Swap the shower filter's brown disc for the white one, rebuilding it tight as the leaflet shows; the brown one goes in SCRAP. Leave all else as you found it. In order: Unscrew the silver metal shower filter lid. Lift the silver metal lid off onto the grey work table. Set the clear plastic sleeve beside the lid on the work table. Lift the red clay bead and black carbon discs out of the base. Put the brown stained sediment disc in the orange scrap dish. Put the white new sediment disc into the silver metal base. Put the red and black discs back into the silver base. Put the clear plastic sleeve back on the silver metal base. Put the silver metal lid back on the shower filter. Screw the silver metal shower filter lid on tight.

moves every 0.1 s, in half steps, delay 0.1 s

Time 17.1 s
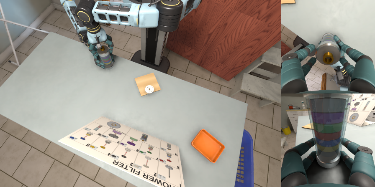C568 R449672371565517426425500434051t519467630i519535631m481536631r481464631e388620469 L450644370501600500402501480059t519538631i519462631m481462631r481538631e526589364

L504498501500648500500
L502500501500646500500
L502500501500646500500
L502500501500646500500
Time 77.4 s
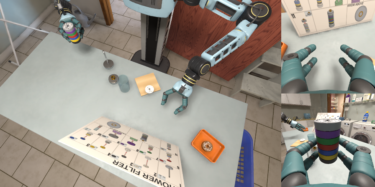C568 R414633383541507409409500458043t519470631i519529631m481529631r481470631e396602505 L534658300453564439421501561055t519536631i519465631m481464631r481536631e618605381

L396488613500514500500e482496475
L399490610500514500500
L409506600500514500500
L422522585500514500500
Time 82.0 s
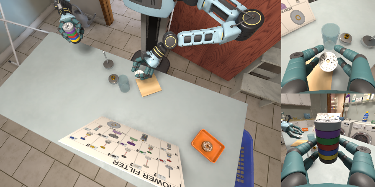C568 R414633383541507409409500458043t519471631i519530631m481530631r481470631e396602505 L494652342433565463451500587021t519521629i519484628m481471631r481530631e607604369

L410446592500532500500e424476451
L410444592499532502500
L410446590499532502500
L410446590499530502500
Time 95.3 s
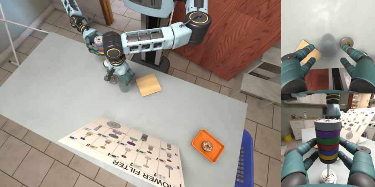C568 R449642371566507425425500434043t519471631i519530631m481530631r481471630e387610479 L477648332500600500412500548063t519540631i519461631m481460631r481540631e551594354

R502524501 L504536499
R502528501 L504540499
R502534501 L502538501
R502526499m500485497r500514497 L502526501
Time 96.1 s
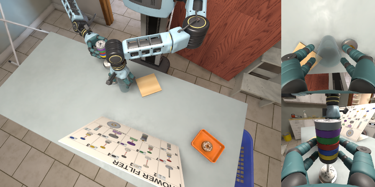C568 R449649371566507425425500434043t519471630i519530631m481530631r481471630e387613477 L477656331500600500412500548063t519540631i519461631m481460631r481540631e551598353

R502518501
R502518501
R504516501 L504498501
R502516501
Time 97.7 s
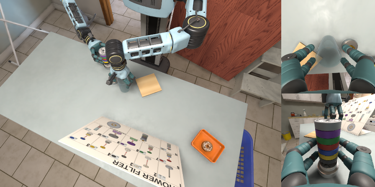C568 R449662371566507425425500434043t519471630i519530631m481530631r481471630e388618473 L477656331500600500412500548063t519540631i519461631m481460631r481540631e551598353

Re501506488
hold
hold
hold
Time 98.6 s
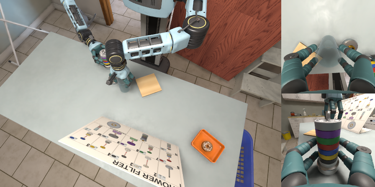C568 R449665371566507425425500434045t519470631i519531631m481531631r481470631e388619471 L477656331500600500412500548046t519531631i519468631m481468631r481532631e551598353

Rt500491500i500509500m500509500r500491500 Lt500498499i500504499m500504499r500496499
Rt500485500i500515500m500515500r500485500 Lt500495498i500509498m500510498r500491498
Rt500488500i500512500m500512500r500488500 Lt500493498i500514497m500514497r500487497
R502500501t500493500m500507500r500492500 Lt500492498i500513497
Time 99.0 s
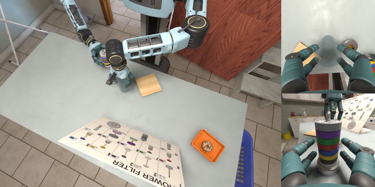C568 R449665371566507425425500434066t519459631i519541631m481541631r481460631e388619471 L477656331500600500412500548044t519530631i519470631m481469631r481531631e551598353

Lm500513497
Ri500501500
L502494501
L502486501
L502470501
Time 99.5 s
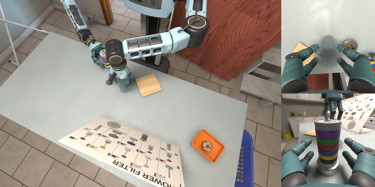C568 R449665371566507425425500434074t519455631i519545631m481545631r481455631e388619471 L477656331500600500412500548043t519529631i519470631m481469631r481531631e551598353

L503448503
L504426501
L504408501
L501406504
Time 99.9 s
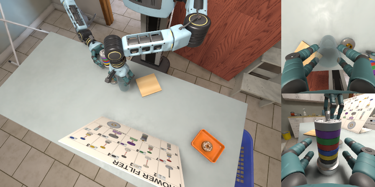C568 R449665371566507425425500434074t519455631i519545631m481545631r481455631e388619471 L477649331500600500412500548043t519529631i519470631m481469631r481531631e551595353

L498418508
L488432522
L472442544
L455448569
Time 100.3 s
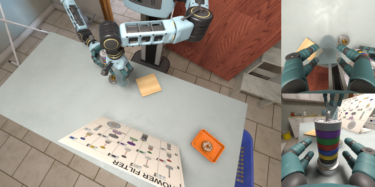C568 R449665371566507425425500434074t519455631i519545631m481545631r481455631e388619471 L477636332500600500412500548043t519529631i519470631m481469631r481531631e550590355

L441450592e449468522
L431450604e439468527
L427452611e436470533
L425454611501500502500e428472537
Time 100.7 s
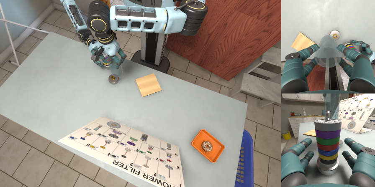C568 R449665371566507425425500434074t519455631i519545631m481545631r481455631e388619471 L468628344500600499412500548043t519529631i519470631m481469631r481531631e543585357

L427456611
L434464602
L444480589
L460500566
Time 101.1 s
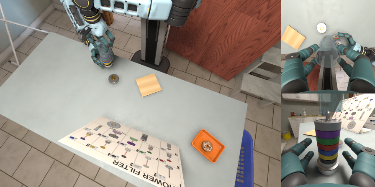C568 R449665371566507425425500434074t519455631i519545631m481545631r481455631e388619471 L456621361500600500412500548043t519529631i519470631m481469631r481531631e532580364

L477516541
L490522522
L497518510
hold
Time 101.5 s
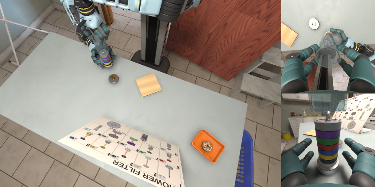C568 R449666371566507425425500434074t519455631i519545631m481545631r481455631e388619471 L450622370499600500412500548043t519529631i519470631m481469631r481531631e526580367

hold
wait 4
L504498499
hold
hold
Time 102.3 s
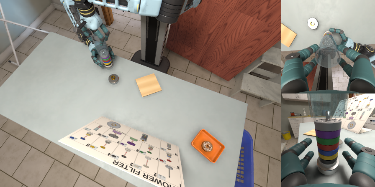C568 R449665371566507425425500434074t519455631i519545631m481545631r481455631e388619471 L450624370499600500412499548043t519529631i519470631m481469631r481531631e526581367

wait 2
L502502501501500498500
L502506501
L501510502
L502512501
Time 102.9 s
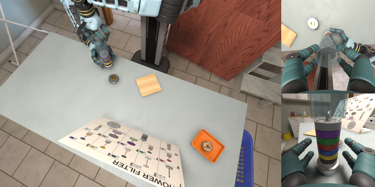C568 R449665371566507425425500434074t519455631i519545631m481545631r481455631e388619471 L450624370500600500412500548043t519529631i519470631m481469631r481531631e526581367

L502512501
L504512501
hold
hold
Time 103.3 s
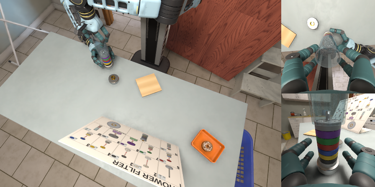C568 R449665371566507425425500434074t519455631i519545631m481545631r481455631e388619471 L450626370500600500412500548043t519529631i519470631m481469631r481531631e526582366

L504502501
hold
hold
hold
R503506503501500502500 L501508502
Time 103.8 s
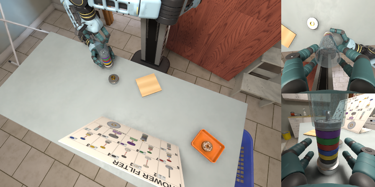C568 R449665371566507425425500434074t519455631i519545631m481545631r481455631e388619471 L450627370500600500412500548043t519529631i519470631m481469631r481531631e526583366

R503514503505500503500 L501520502
R501526502509500506500 L501536502
R502532501510500509500 L502550501
R502532501510500509500 L504558501
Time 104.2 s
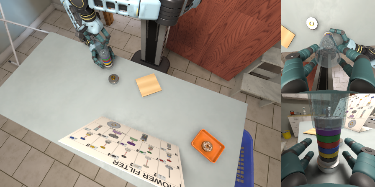C568 R449668371566511425425500434074t519455631i519545631m481545631r481455631e388620470 L450631370500600500412500548043t519529631i519470631m481469631r481531631e526585365

R502526501510498509500 L504562501
R501518502 L504562501
L504562501
L504560501
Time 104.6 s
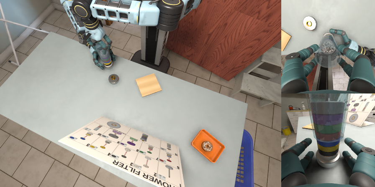C568 R449672371566516426425500434074t519455631i519545631m481545631r481455631e388620470 L450639370500600500412500548043t519529631i519470631m481469631r481531631e526588364

L504556501
L504544501
L503532503
hold
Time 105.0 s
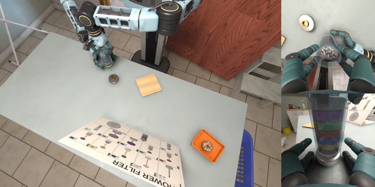C568 R449673371566517427425500433074t519455631i519545631m481545631r481455631e388620469 L450649370500600500412500548043t519529631i519470631m481469631r481531631e526592363

L502508501
L502502501
hold
hold
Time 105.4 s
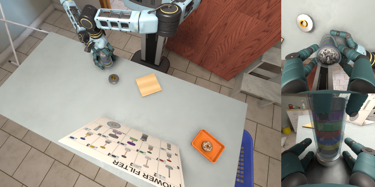C568 R449673371566517427425500433074t519455631i519545631m481545631r481455631e388620469 L450651370500600500412500548043t519529631i519470631m481469631r481531631e526593363

Rt500507500i500493500m500493500r500507500 Lt500495499i501509498m501510498r501490498
Rt500513500i500487500m500487500r500513500 Lt500498500i500503500m500503500r500497500
Rt500513500 Lt500501500i500499500m500499500r500501500
Rt500512500i500488500m500488500r500512500 Lt500503500i500497500m500497500r500503500
Rt500501500i500499500m500498500r500502500 Lt500505500i500495500m500495500r500505500
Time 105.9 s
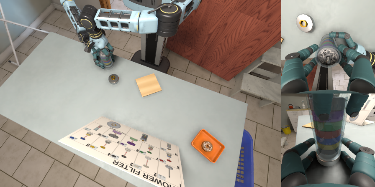C568 R449673371566517427425500433056t519465631i519537631m481538631r481463631e388620469 L450651370500600500412500548045t519530631i519469631m481468631r481532631e526593363

Rt500505499i500489499m500489499r500511499 Lt500510500i500491500m500491500r500509500
Rt500511497i500479496m500479496r500520496 Lt500508500m500493500r500507500
Rt500516497i500473494m500473494r500526494 Lt500505500i500495500r500504500
Rt500515497i500475494 Lm500499500
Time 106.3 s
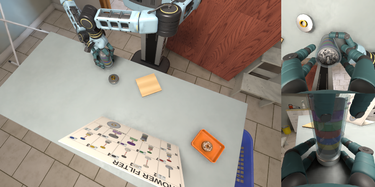C568 R449673371566517427425500433054t519466631i519536631m481537631r481464631e388620469 L450651370500600500412500548060t519539631i519462631m481462631r481539631e526593363

hold
L504496501
L504486501
L504472501
L504450499
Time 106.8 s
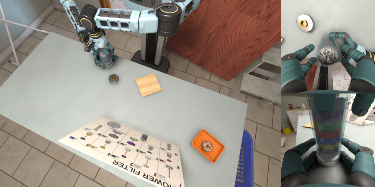C568 R449673371566517426425500433053t519466630i519536631m481536631r481465631e388620469 L450650370500600500412500548063t519540631i519461631m481460631r481540631e526593363

L506430493
L513422474500490500500
L523426452500482500500
L533444430500474500500
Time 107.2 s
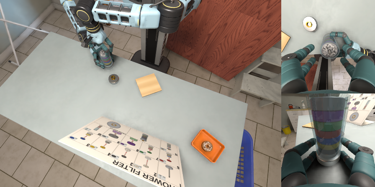C568 R449673371566517426425500433053t519466630i519536631m481536631r481465631e388620469 L451639366500600500410500544063t519540631i519461631m481461631r481540631e528588363

L538468417500470500500
L540510418500466500500
L536550425498464499500
L531588438498462499500
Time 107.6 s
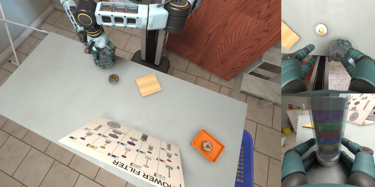C568 R449673371566517426425500433053t519466630i519536631m481536631r481465631e388620469 L456636355500600501405500531063t519540631i519461631m481461631r481540631e532587361

L526612447498460499500
L521622460500462500500
L516620471500464500500
L512596485500472500500
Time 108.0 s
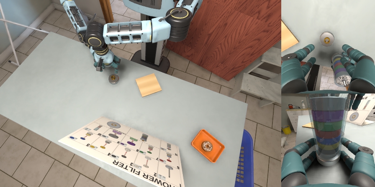C568 R449673371566517426425500433053t519466630i519536631m481536631r481465631e388620470 L459653347500600501400500510063t519540631i519461631m481461631r481540631e535594358

L508570492498480499500
L505540497
hold
L503506503499498502500
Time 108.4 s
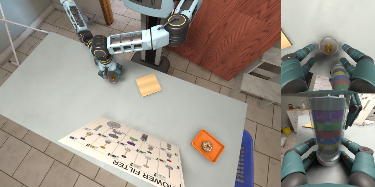C568 R449673371566517426425500433053t519466630i519536631m481536631r481465631e388620470 L460664345501600500400501499063t519540631i519461631m481461631r481540631e535600358

hold
L504500501
hold
L502500501
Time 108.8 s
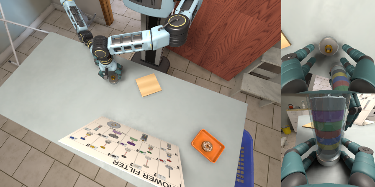C568 R449673371566517426425500433053t519466630i519536631m481536631r481465631e388620469 L460665345500600500400500498063t519540631i519461631m481461631r481540631e536600358

L502510501
L502524501
R504498501498500501500 L502544499
L501554498
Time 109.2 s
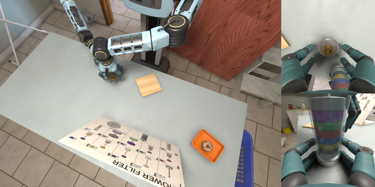C568 R449673371566517426425500433053t519466630i519536631m481536631r481465631e388620469 L460667345500600500400500498063t519540631i519461631m481461631r481540631e535601358

L501552498
L502540501
R504498501499500502500
L503512503
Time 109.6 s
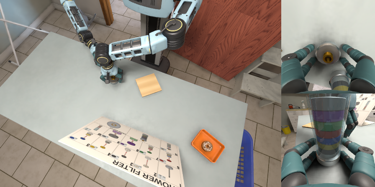C568 R449673371565517426425499433053t519466630i519536631m481536631r481465631e388620470 L460675345500600500400500499063t519540631i519461631m481461631r481540631e534605358

R502498501
hold
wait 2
Lt500488500i500512500m500512500r500488500
hold
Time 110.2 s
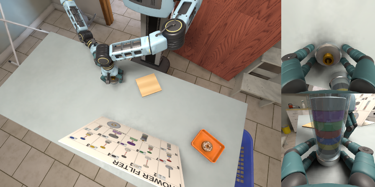C568 R449673371565517426425499433053t519466630i519536631m481536631r481465631e388620470 L460676345500600500400500498063t519540631i519461631m481461631r481540631e534606358

Lt500488500i500512500m500512500r500488500
Lt500498500i500505500m500505500r500499500
Lt500494499i500510498m500511498r500489498
Lt500487496i500521494m500522494r500479494
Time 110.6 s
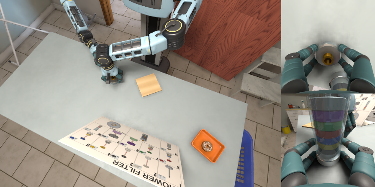C568 R449673371565517426425499433053t519466630i519536631m481536631r481465631e388620470 L460676345500600500400500498047t519532631i519468632m481468632r481533632e534606358

Lt500482495i500527491m500528491r500471491
Li500526492r500473491
L502492501r500474492
L502484501t499484496
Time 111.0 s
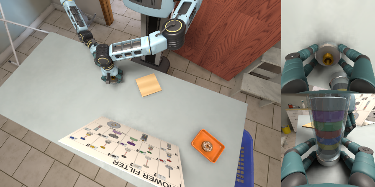C568 R449673371565517426425499433053t519466630i519536631m481536631r481465631e388620470 L460676345500600500400500498044t519530630i519470631m481469631r481531631e534606358

L504468501
L504448501500496500500
L503424503500490500500
L500404506499478502500
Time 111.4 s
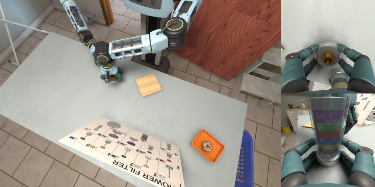C568 R449673371565517426425499433053t519466630i519536631m481536631r481465631e388620470 L460671345500600500400500497044t519530630i519470631m481469631r481531631e535604358

L498394516500466500500
L493394525500458500500
L488396538500454500500
L482402553500452500500
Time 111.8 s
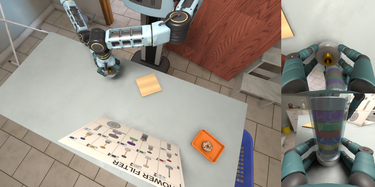C568 R449673371565517426425499433053t519466630i519536631m481536631r481465631e388620470 L459655347500600500402500480044t519530630i519470631m481469631r481531631e536597358

L478412569500452500500e474450520
L472428582500452500500e467456524
L468446589500452500500e464462528
L467464593500452500500
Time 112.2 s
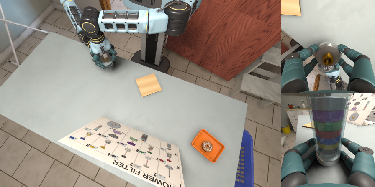C568 R449673371565517426425499433053t519466630i519536631m481536631r481465631e388620470 L455642357500600499411499455044t519530630i519470631m481469631r481531631e533589360

L472482582502460501500
L480500559502474501500
L491510535
hold
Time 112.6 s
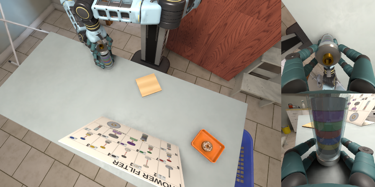C568 R449673371565517426425499434053t519466630i519536631m481536631r481465631e388620470 L450639369500600500422500438044t519530630i519470631m481469631r481531631e528585364

hold
hold
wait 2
L502504501
L502508501
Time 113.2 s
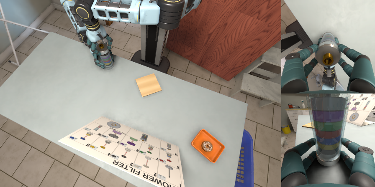C568 R449673371565517426425499433053t519466630i519536631m481536631r481465631e388620470 L450640370500600500422500437044t519530630i519470631m481469631r481531631e527586365

L502512501
L504512501
L504514501
L504514501
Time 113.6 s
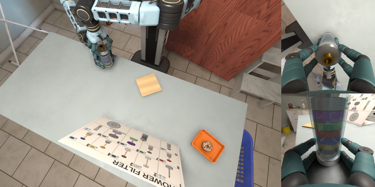C568 R449673371565517426425499434053t519466630i519536631m481536631r481465631e388620470 L450642370500600500422500437044t519530630i519470631m481469631r481531631e527587364

hold
hold
hold
L501502502500510500500
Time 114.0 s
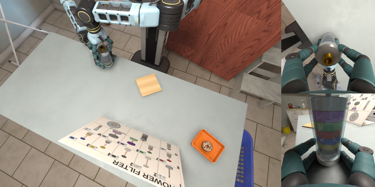C568 R449673371565517426425499434053t519466630i519536631m481536631r481465631e388620470 L450644370500600500422500437044t519530630i519470631m481469631r481531631e527588364

L501502502500526500500t499485496i500524493m500525492r500476493
L501502502498564499500
L502502501498602499500
L502502501500630500500
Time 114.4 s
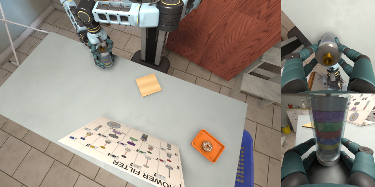C568 R449673371565517426425499434053t519466630i519536631m481536631r481465631e388620470 L450644370500600500412500453044t519530630i519470631m481469631r481531631e526588364

L502502501500644500500t500486497i500523494m500524493r500477494
L503502503499650502500
L503502503499652502500
L503502503500652500500
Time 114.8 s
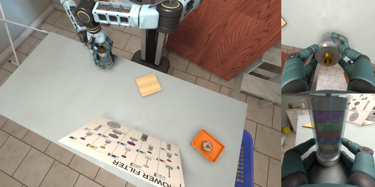C568 R449673371565517426425499434053t519466630i519536631m481536631r481465631e388620470 L450644370500600500404500527044t519530630i519470631m481469631r481531631e526590364

L502502501500652500500
L502502501500652500500
L504502501500652500500
L504502501500652500500
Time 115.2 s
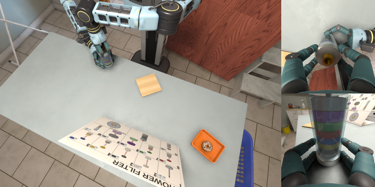C568 R449673371565517426425499434053t519466630i519536631m481536631r481465631e388620470 L450644370500600500454500589044t519530630i519470631m481469631r481531631e526591364

L504502501500652500500
L502502501500652500500
L502500501500652500500
L502500501500652500500
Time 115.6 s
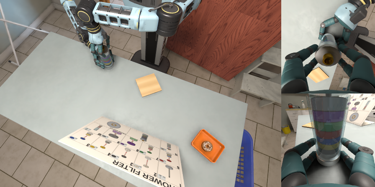C568 R449673371565517426425499434053t519466630i519536631m481536631r481465631e388620470 L450644370500600499533500594044t519530630i519470631m481469631r481531631e526593363

L504500501500652500500
L504500501500650500500
L502500501500642500500
L502500501500604500500
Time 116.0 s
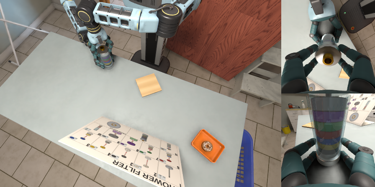C568 R449673371565517426425499434053t519466630i519536631m481536631r481465631e388620470 L450644370500600500592500540044t519530630i519470631m481469631r481531631e526594363

L502500501500562500500
hold
hold
hold
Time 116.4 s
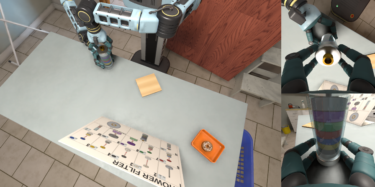C568 R449673371565517426425499434053t519466630i519536631m481536631r481465631e388620470 L450644370500600500600500505044t519530630i519470631m481469631r481531631e526595363

hold
L502500501500496500500t499490498i501517496m501518496r501483496
L502500501500490500500t500496499i500506499m500506499r500494499
L504500501500478500500t500501500i500499500m500499500r500501500
L504500501500460500500t500503500i500497500m500497500r500503500
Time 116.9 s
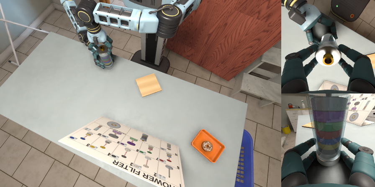C568 R449673371565517426425499434053t519466630i519536631m481536631r481465631e388620470 L450644370500600500600500507045t519531630i519470631m481469631r481531631e526595363

L504500501500426500500t500504500i500495500m500495500r500504500
L502500501500394500500t500506500i500493500m500494500r500506500
L502500501500370500500t499505501i500493500
L503500503500360500500t499503501i500496500m500497500r500503500
